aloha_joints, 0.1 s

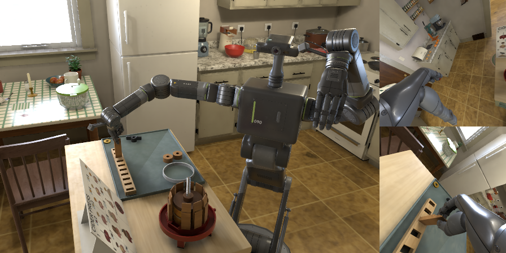R joints 109 79 -129 61 75 -102 111, 259 -715 128, -18 18 -97, -71 -70 0, 3, tips 15 37 124, 24 55 125, 7 55 125, -9 40 63, -21 39 57. L joints 118 23 -52 56 63 -112 25, 531 213 590, 0 0 -100, -100 0 0, 96, tips 15 12 123, 21 -106 124, 4 -106 125, -13 -107 122, -28 -104 102. Torso joints 361. Base. Camera 1484 210 999, -82 -35 -46, -40 91 3
[2.061, 0.400, -0.914, 0.986, 1.092, -1.961, 0.444, 1.00, 0.015, 0.012, 0.123, 0.021, -0.106, 0.124, 0.004, -0.106, 0.125, -0.013, -0.107, 0.122, -0.028, -0.104, 0.102, 1.907, 1.375, -2.255, 1.066, 1.310, -1.772, 1.938, 0.03, 0.015, 0.037, 0.124, 0.024, 0.055, 0.125, 0.007, 0.055, 0.125, -0.009, 0.040, 0.063, -0.021, 0.039, 0.057, 0.361, 0.000, 0.000, 0.000]

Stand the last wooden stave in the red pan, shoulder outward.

[2.061, 0.401, -0.914, 0.987, 1.092, -1.961, 0.444, 1.00, 0.015, 0.012, 0.123, 0.021, -0.106, 0.124, 0.004, -0.106, 0.125, -0.013, -0.107, 0.122, -0.028, -0.104, 0.102, 1.926, 1.382, -2.248, 1.076, 1.296, -1.792, 1.934, 0.00, 0.017, 0.058, 0.116, 0.022, 0.045, 0.121, 0.005, 0.045, 0.121, -0.009, 0.040, 0.061, -0.020, 0.040, 0.055, 0.361, 0.000, 0.000, 0.000]
